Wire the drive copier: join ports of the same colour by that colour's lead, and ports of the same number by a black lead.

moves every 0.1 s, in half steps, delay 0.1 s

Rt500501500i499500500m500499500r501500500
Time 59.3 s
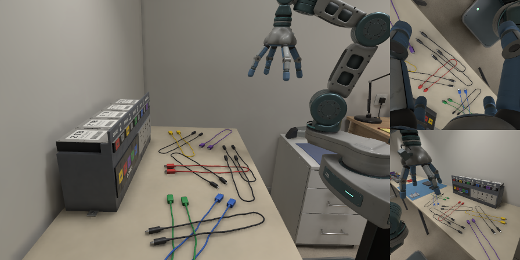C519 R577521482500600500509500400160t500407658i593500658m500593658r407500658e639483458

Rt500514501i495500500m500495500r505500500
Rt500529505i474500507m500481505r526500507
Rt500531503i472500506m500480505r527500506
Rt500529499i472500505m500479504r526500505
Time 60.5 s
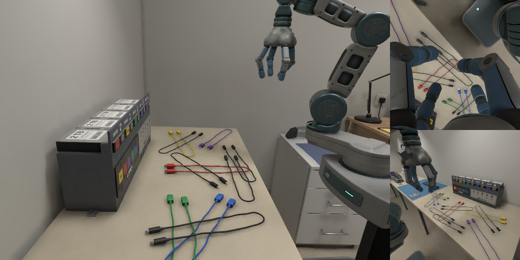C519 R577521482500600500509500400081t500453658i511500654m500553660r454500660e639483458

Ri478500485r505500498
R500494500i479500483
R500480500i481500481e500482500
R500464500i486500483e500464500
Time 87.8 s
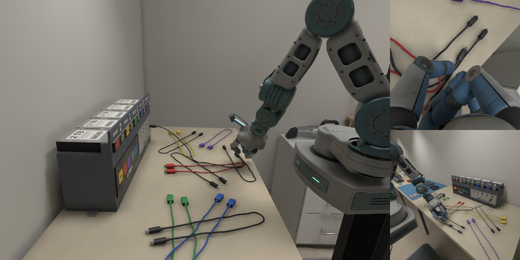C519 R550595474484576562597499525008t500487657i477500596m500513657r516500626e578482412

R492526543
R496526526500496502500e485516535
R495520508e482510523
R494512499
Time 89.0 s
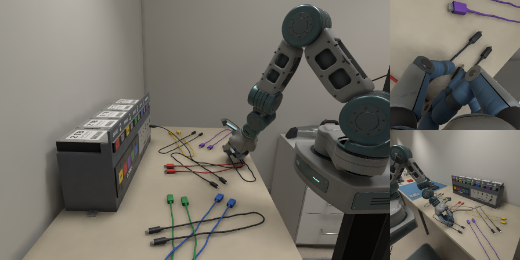C519 R544601480481576562595499530011t500487657i477500596m500517659r516500626e572485417

R520464456m500488495e542470455
R521466444m500501500e543472448
R518474449m500507502e536480455
R511484463e523484468
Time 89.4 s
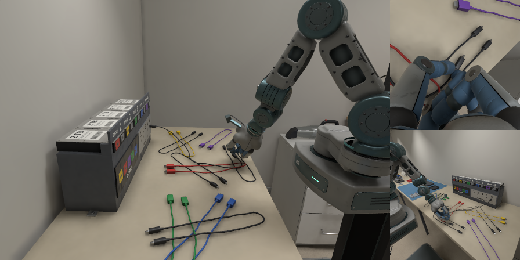C519 R548594470480576562595500531001t500487657i477500596m500506655r516500626e581480407

R508492481m500505502
Rm500503501
hold
hold
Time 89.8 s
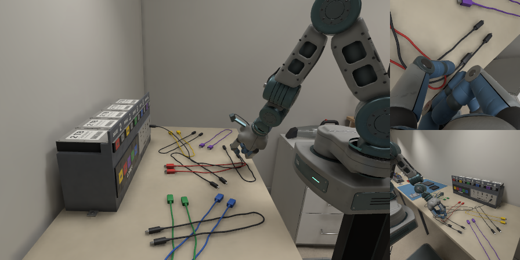C519 R549593467480576562595500530008t500487657i477500596m500513658r516500626e582479405

R497498494498490498500
R493498487496480498500
R493498483494472497500
R492496481492468497500
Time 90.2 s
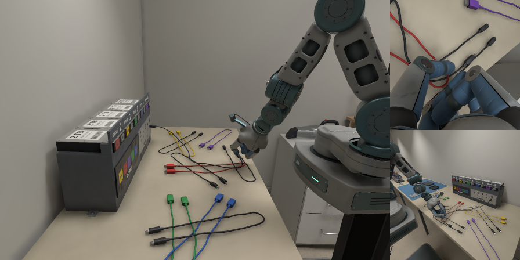C519 R548593465474578557591500542008t500487657i477500596m500514658r516500626e586477405

R492496479492466497500
R490496479494466497500
R490496479494466495500
R490496481494466495500
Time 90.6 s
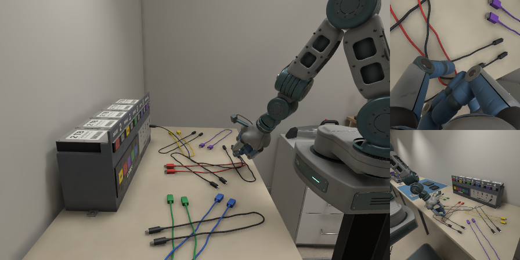C519 R546592460464581546578499563008t500487657i477500596m500514658r516500626e594475406

R490498479494466495500
R490498481494466495500
R490496481494466495500
R488496481497466494500e485490507
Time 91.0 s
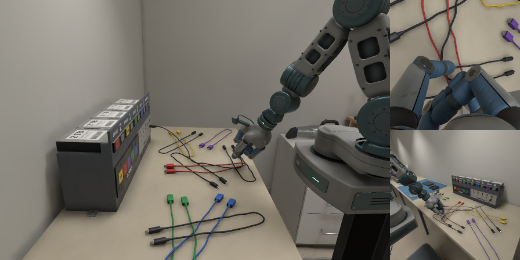C519 R543591455457584532560500580008t500487657i477500596m500514658r516500626e596474407

R488498481497466494500e485492507
R489498483496468496500e489496509
R493498487496476496500
R495498490498484498500
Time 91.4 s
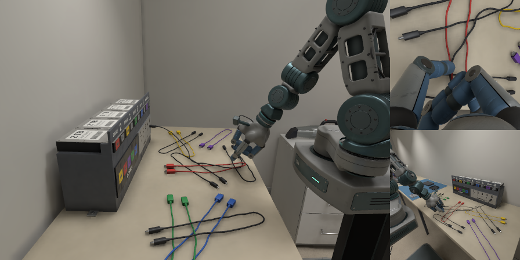C519 R541591451455587521541499591008t500487657i477500596m500514658r516500626e594473409

R497500494498490498500
hold
R500500502500500500500
hold
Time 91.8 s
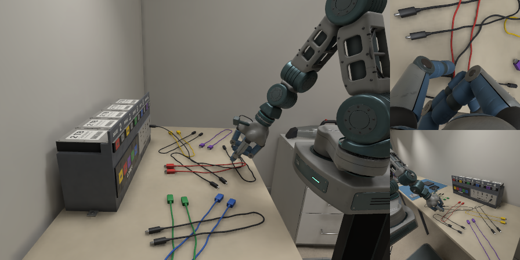C519 R541591450454587518537500593008t500487657i477500596m500514658r516500626e594473409

hold
Rt500496500m500504500
hold
Rt500496500
hold
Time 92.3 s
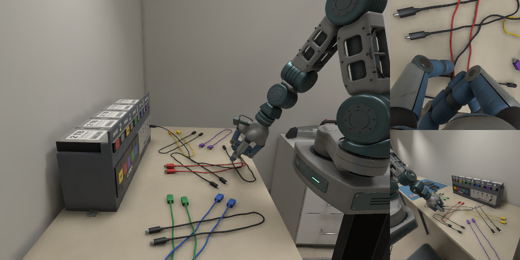C519 R541591450454587519537499593014t500483657i477500596m500517658r516500626e594473409

hold
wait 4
R481514506500504500500
R465530515498508502500
R458538518498508502500
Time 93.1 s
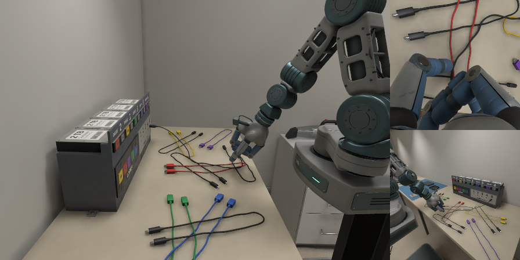C519 R538593451455587519539500592017t500482657i477500596m500518658r516500626e590475412

R467538515500506500500
R479534510
R485530507
R494518503
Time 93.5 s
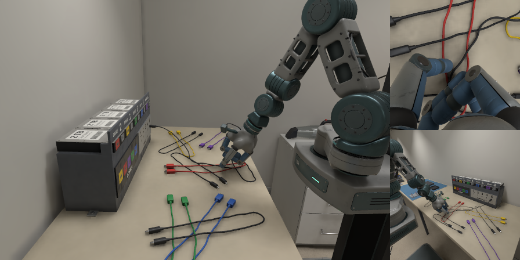C519 R532601454455587521542500591017t500482657i477500596m500518658r516500626e582480419

hold
hold
Rt500512498m500488497
Rt500524490m500476486
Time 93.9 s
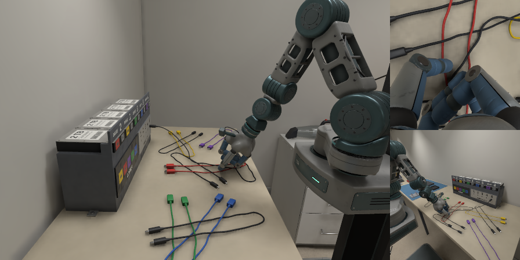C519 R532602454455587521542500591016t500482657i477500596m500518658r516500626e581480420

Rm500477486
Rm500484488
Rm500483487
hold
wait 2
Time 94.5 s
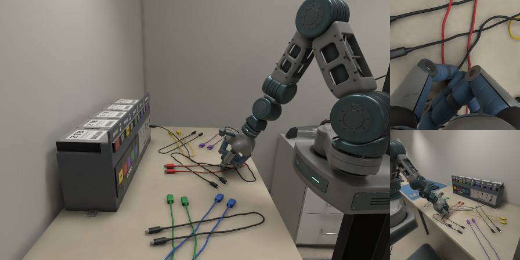C519 R532602454455587521542500591000t500495654i477500596m500508653r516500626e581480420

hold
R506482503t500510494m500493496
R512462503500498500500
R513450507500494500500t500510494m500493496
R513446511500494500500t500510494m500493496
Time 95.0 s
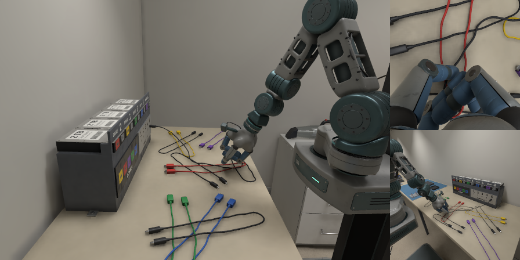C519 R534595455455587520540500592000t500496654i477500596m500510654r516500626e586476415

R511446517500494500500
R509446517m500493496
R508446519m500493496
R506446519
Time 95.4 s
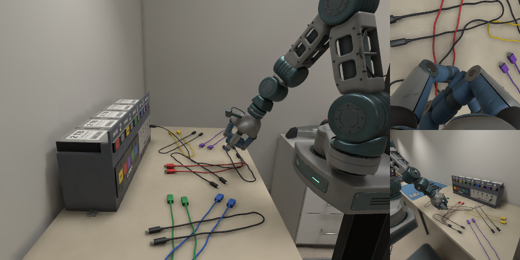C519 R536584459454587519538500593000t500497653i477500596m500511654r516500626e592472409

R506446521m500493496
R506448521
R502446520e498490476
R500446520e490490477
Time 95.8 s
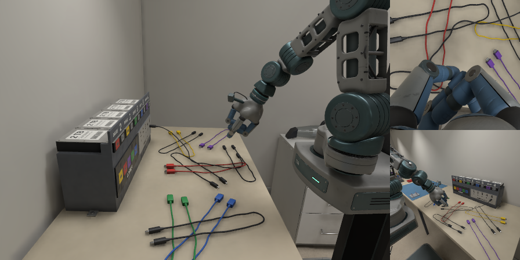C519 R537572463454587519538500593000t500498653i477500596m500512654r516500626e594470403

R498448520m500493496e488492479
R498446518e488496481
R497444516e486498481
R495446516e483498484
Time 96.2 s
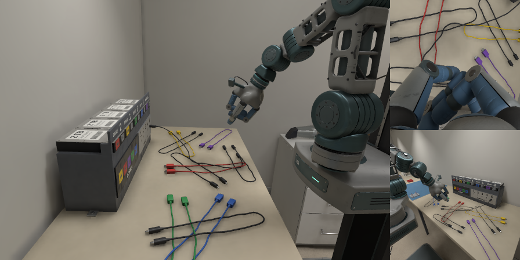C519 R537560466454587519538500593000t500498653i477500596m500512654r516500626e591469398

R494446518e481500488
R494446518e481500492
R493450515
R495458512
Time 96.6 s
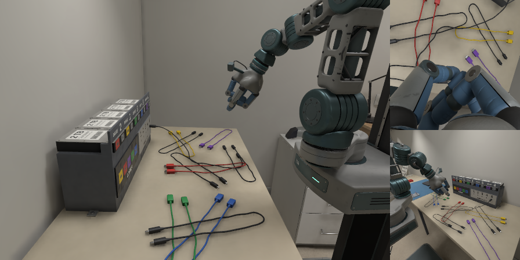C519 R535549470454587519538500593000t500498653i477500596m500512654r516500626e588469396

R497476506
hold
hold
hold
R501526490
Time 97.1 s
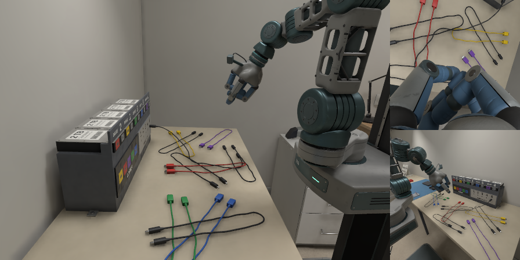C519 R535546471454587519538500593000t500498653i477500596m500512654r516500626e588469396

R502552478
R505572468m500493496
R505580466
R505586464500502500500
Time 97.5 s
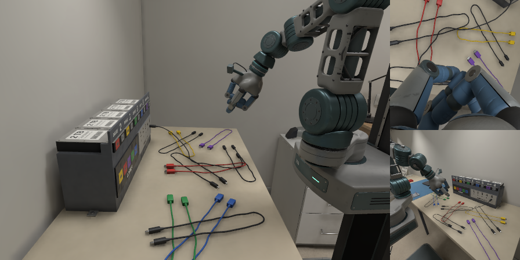C519 R536557466454587519538500593000t500498653i477500596m500512654r516500626e589468396

R505586462e514502523
R505586462500502500500e519506534
R507586462e516510542
R507582464e508516543
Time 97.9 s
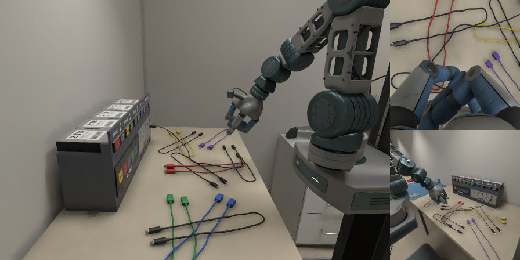C519 R537576458454587519539501592000t500498653i477500596m500512654r516500626e591470403

R505574468502502500500e501520540
R504558474e495520532
R502542482500502500500e492514521
R501522490
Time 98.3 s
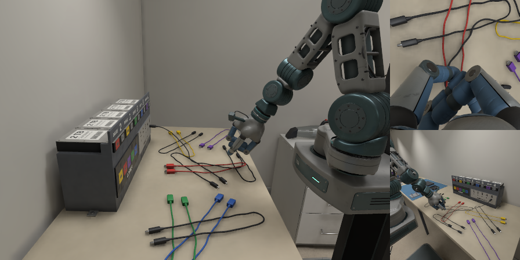C519 R537591452454586520539500592000t500498653i477500596m500512654r516500626e591474410

R500506496
hold
hold
Rt500490504m500497500
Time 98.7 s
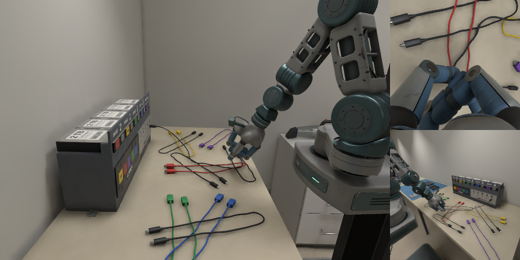C519 R538592451454587520540500592000t500498653i477500596m500512654r516500626e590474411

Rt500492503
Rt500491503
Rt500494502m500500501
hold
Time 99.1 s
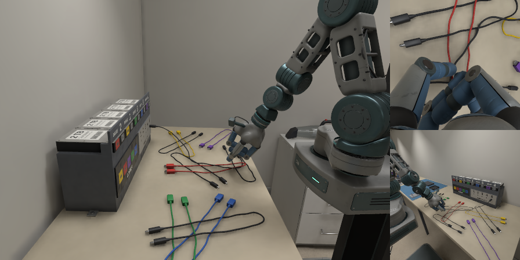C519 R538592451454587520540500592003t500488656i477500596m500510654r516500626e590474411

hold
Rm500501501
Rm500501501
Rm500501501
Rm500501501
Rm500502501
Rm500502501
R498502502m500501501
R483514513500496500500
R468528523500494498500
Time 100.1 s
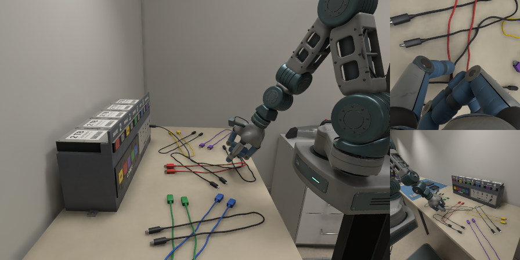C519 R537593451454587520540500592008t500486657i477500596m500514657r516500626e589475412

R462538527500494498500
R468538521500496500500
R479534514
R485528509500498500500
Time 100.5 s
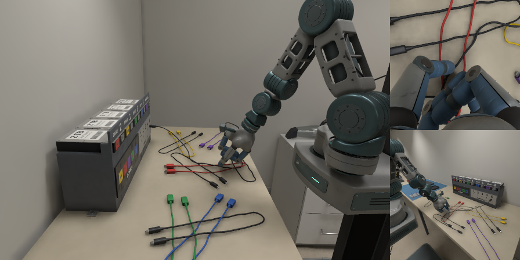C519 R530601456454587518536500593008t500486657i477500596m500514657r516500626e581480422

R494518503
hold
Rm500501501
Rt500499501m500502502
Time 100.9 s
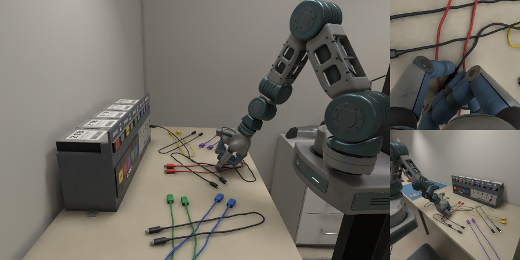C519 R529603457454587517535500594007t500486657i477500596m500513657r516500626e579482423

Rt500510497m500489495
Rt500522488m500479486
R500504498500500500500t500520489m500480487
Rt500518490m500481487
hold
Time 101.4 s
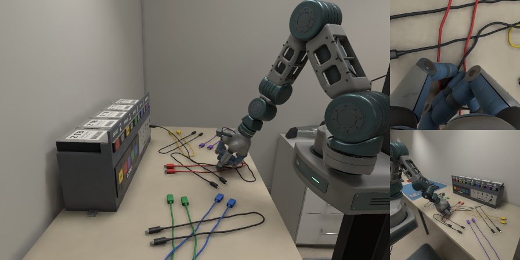C519 R528603457454587517535500594000t500493656i477500596m500511656r516500626e579482423

Rm500480487
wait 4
R504490500
R508480499
R508468497
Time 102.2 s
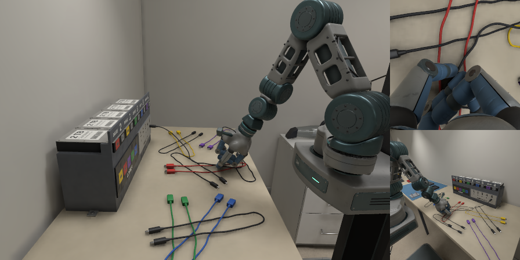C519 R529601457454587517535500594000t500493656i477500596m500511656r516500626e580480422

R510464497
R510466497
R508472497
R504484498
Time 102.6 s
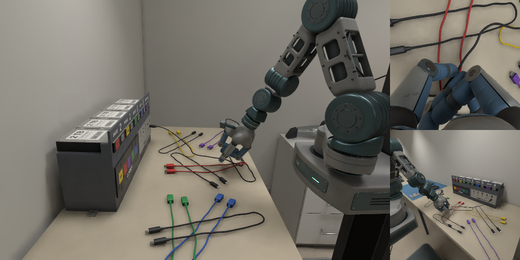C519 R531594456454587517535500594000t500493656i477500596m500511656r516500626e585476416

hold
hold
R506478505500502500500
R513454507500506500500
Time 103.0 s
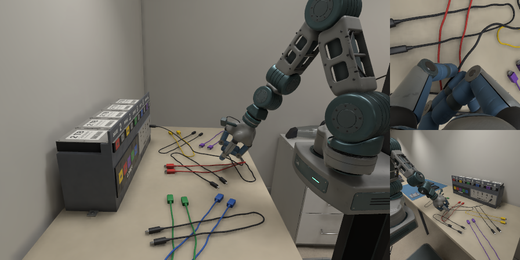C519 R532592456454587518536500593000t500493656i477500596m500511656r516500626e586475414

R517444510500506500500
R515446513500504500500
R511448517500504500500e529488468
R509448517
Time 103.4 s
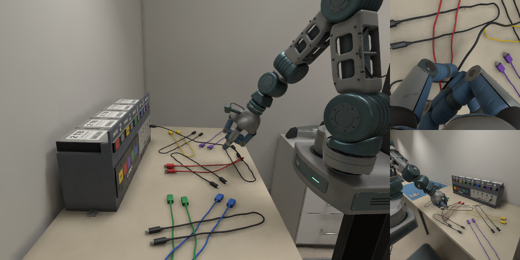C519 R535580459454587520540500592000t500493656i477500596m500511656r516500626e592471406

R509446517
R506448519
R504448520e498492476
R504448520e490492475
